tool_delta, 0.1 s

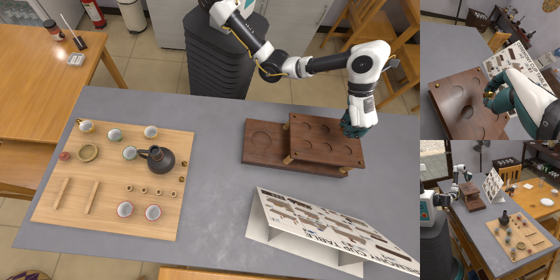R 464 554 294, 0 100 0, 38 0 -93, 13, tips 15 32 124, 23 59 125, 6 61 125, -10 43 56, -22 42 51. Base. Camera 791, 2 91 40, 100 -3 0

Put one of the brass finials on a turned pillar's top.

R556491510500500489488t503519493i498488496m500492496r500500500l501499500 B500500500
